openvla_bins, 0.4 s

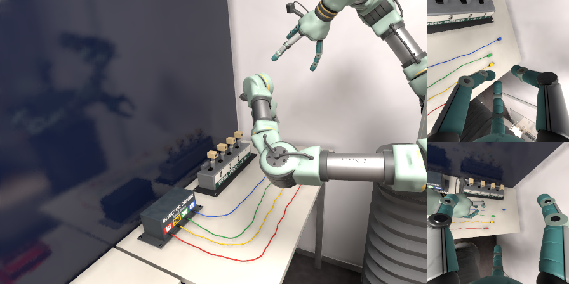R 265 -296 859, -30 44 85, 83 -32 46, 142, tips 0 -82 147, 71 41 147, -71 41 147. L 210 -76 996, 32 39 87, 16 -92 35, 26, tips 0 35 147, 12 -7 147, -12 -7 147. Base. Camera 630, -11 -93 -36

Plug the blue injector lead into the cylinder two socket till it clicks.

128 127 133 127 128 128 255 128 128 128 128 128 128 128 128 128 128 128 133 127 128 128 46 128 128 128 128 128 128 128 128 128 175 58 109
